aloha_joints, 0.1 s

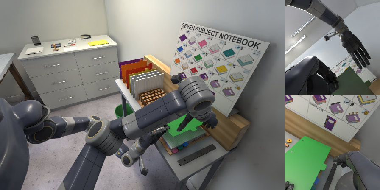R joints -39 104 58 60 -66 -98 -11, 612 -83 180, -9 20 -97, 99 -4 -10, 96, tips 15 -12 123, 21 106 124, 4 106 125, -13 107 122, -28 104 102. L joints 24 48 -94 84 -98 -76 115, 566 8 91, 97 -7 23, 24 5 -97, 0, tips 16 -43 124, 22 -53 126, 5 -52 125, -12 -49 121, -27 -48 108. Torso joints 338. Base. Camera 277 -320 594, 37 71 -60, 88 -47 -1
[0.414, 0.843, -1.649, 1.469, -1.708, -1.328, 2.004, 0.00, 0.016, -0.043, 0.124, 0.022, -0.053, 0.126, 0.005, -0.052, 0.125, -0.012, -0.049, 0.121, -0.027, -0.048, 0.108, -0.674, 1.816, 1.012, 1.054, -1.159, -1.703, -0.189, 1.00, 0.015, -0.012, 0.123, 0.021, 0.106, 0.124, 0.004, 0.106, 0.125, -0.013, 0.107, 0.122, -0.028, 0.104, 0.102, 0.338, 0.000, 0.000, 0.000]

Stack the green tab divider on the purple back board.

[0.394, 0.843, -1.645, 1.449, -1.714, -1.335, 2.003, 0.00, 0.019, -0.081, 0.101, 0.018, -0.025, 0.111, 0.005, -0.043, 0.120, -0.012, -0.046, 0.120, -0.027, -0.048, 0.108, -0.674, 1.816, 1.012, 1.054, -1.158, -1.703, -0.189, 1.00, 0.015, -0.012, 0.123, 0.021, 0.106, 0.124, 0.004, 0.106, 0.125, -0.013, 0.107, 0.122, -0.028, 0.104, 0.102, 0.338, 0.000, 0.000, 0.000]
